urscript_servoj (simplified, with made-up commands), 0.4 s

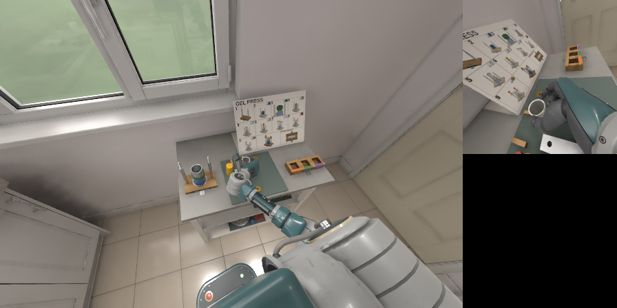R joints 2 24 -22 94 -39 -76 154, 531 -325 66, 80 -16 -58, -20 -98 -1, 23, tips 15 20 124, 16 72 125, 6 44 71, -10 40 64, -21 39 57. Torso joints 801. Base. Head -26 51. Camera 120 -37 736, 56 -27 -78, -44 -90 0
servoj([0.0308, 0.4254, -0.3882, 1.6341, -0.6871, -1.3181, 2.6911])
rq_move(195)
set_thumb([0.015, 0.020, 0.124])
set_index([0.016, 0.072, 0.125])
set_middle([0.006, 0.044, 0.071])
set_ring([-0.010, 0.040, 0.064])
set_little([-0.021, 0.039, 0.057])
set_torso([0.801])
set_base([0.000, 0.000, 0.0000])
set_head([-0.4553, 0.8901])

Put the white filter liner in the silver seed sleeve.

servoj([0.0278, 0.4365, -0.3661, 1.7121, -0.6617, -1.3612, 2.6297])
rq_move(234)
set_thumb([0.016, 0.034, 0.121])
set_index([0.016, 0.059, 0.122])
set_middle([0.006, 0.044, 0.066])
set_ring([-0.010, 0.040, 0.059])
set_little([-0.021, 0.040, 0.053])
set_head([-0.4537, 0.8899])
